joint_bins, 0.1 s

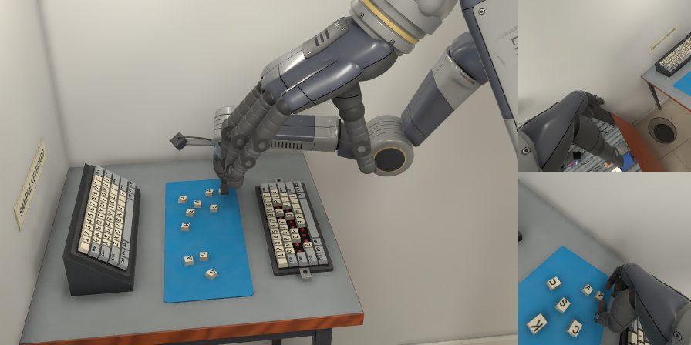R joints 16 38 -14 55 -28 -87 82, 567 -390 19, 0 0 -100, 7 -100 0, 11, tips 18 29 106, 17 66 108, 6 44 74, -10 40 66, -21 39 60. L joints 54 94 -36 99 75 -115 35, 455 274 474, 0 0 -100, -100 0 0, 96, tips 15 12 123, 21 -106 124, 4 -106 125, -13 -107 122, -28 -104 102. Torso joints 675. Base. Camera 498 743 750, -1 -85 -52, -100 1 0

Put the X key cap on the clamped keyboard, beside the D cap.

128 128 128 125 128 131 130 29 128 128 128 128 128 128 128 128 128 128 128 128 128 128 128 128 128 128 128 128 128 128 255 128 128 128 128 128 128 128 128 128 128 128 128 128 128 128 128 128 128 128
